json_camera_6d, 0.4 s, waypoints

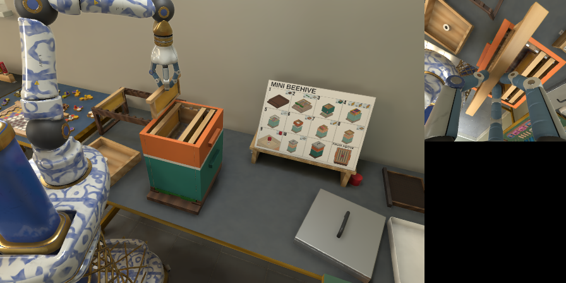R -165 -201 968, -6 77 64, 94 26 -23, 19, tips 0 -21 147, 12 10 145, -12 10 144. Base. Camera 884, 0 -78 -62
{"arm": {"position": [-0.165, -0.201, 0.968], "rotation": [0.342, -0.583, 0.737, 0.938, 0.262, -0.228], "gripper": 0.019, "thumb": [0.000, -0.021, 0.147], "index": [0.012, 0.010, 0.145], "middle": [-0.012, 0.010, 0.144]}, "base": [0.000, 0.000, 0.000]}

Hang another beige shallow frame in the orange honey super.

{"arm": {"position": [-0.131, -0.160, 0.953], "rotation": [0.342, -0.581, 0.739, 0.938, 0.258, -0.232], "gripper": 0.004, "thumb": [0.000, -0.010, 0.143], "index": [0.006, 0.003, 0.141], "middle": [-0.008, 0.005, 0.142]}, "base": [0.000, 0.000, 0.000]}
